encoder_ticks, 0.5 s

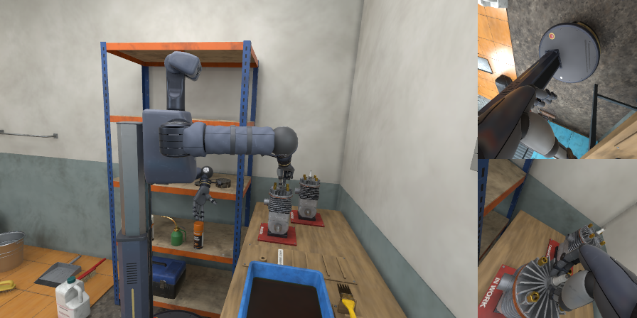R joints 93 13 -104 84 81 -40 20, 561 97 272, 1 2 -100, 54 84 2, 15, tips 15 32 124, 23 61 125, 7 62 124, -10 42 57, -21 41 52. L joints -38 14 9 137 54 -103 136, 199 149 120, 26 -88 -40, 57 -20 80, 96, tips 15 12 123, 21 -106 124, 4 -106 125, -13 -107 122, -28 -104 102. Torso joints 823. Base. Camera 116 -969 602, 20 96 -18, 98 -19 5
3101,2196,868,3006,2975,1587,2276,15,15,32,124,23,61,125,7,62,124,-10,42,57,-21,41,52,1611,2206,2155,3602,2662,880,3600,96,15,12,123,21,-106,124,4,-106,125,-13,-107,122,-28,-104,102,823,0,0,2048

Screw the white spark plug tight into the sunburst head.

3014,2113,971,3044,2596,1191,2974,0,16,46,120,22,55,123,6,56,122,-11,42,56,-21,41,51,1610,2208,2152,3591,2660,891,3593,96,15,12,123,21,-106,124,4,-106,125,-13,-107,122,-28,-104,102,828,0,0,2048
